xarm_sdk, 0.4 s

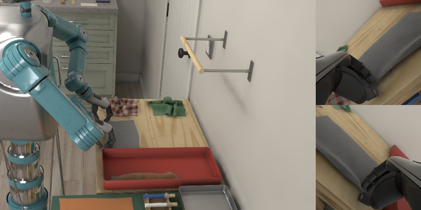R 321 -14 19, 8 0 -100, 100 -1 8, 12, tips 15 33 124, 21 60 126, 4 60 126. L 321 184 20, 8 0 -100, -100 -1 -8, 12, tips 15 -33 125, 21 -60 125, 4 -60 125. Base. Camera 240 -1553 1019, 17 87 -46, 99 -15 8
right.set_servo_cartesian([321.1, -14.0, 19.2, 175.6, -0.2, 89.7])
right.set_gripper_position(103)
right.move_thumb(15.4, 33.5, 124.0)
right.move_index(21.3, 59.9, 125.6)
right.move_middle(4.1, 60.3, 125.5)
left.set_servo_cartesian([321.4, 184.1, 19.7, -175.6, 0.0, -89.6])
left.set_gripper_position(106)
left.move_thumb(15.1, -33.2, 124.6)
left.move_index(21.1, -60.0, 125.0)
left.move_middle(3.9, -60.5, 125.3)
base.move(0.0, 0.0, 0.0)

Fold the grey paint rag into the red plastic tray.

right.set_servo_cartesian([320.9, -14.0, 21.1, 176.1, -0.2, 90.0])
right.set_gripper_position(110)
right.move_thumb(15.3, 31.9, 124.5)
right.move_index(21.3, 61.3, 125.6)
right.move_middle(4.1, 60.7, 125.7)
left.set_servo_cartesian([321.0, 183.8, 21.5, -176.2, 0.0, -90.1])
left.set_gripper_position(112)
left.move_thumb(15.2, -33.0, 124.7)
left.move_index(21.2, -61.1, 125.0)
left.move_middle(3.9, -61.5, 125.3)
base.move(0.0, 0.2, 0.0)
